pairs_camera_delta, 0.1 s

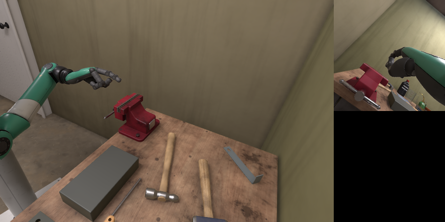R -255 -78 796, 69 72 6, 63 -56 -53, 0, tips 45 96 117, 40 136 150, 7 50 80. Camera 1454, 8 -83 -55

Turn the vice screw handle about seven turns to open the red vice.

position x=-26 y=-4 z=+42 rotation rx=-4.0 ry=-4.1 rz=-2.6 thumb thumb_x=+0 thumb_y=+0 thumb_z=+0 index index_x=+0 index_y=+0 index_z=+0
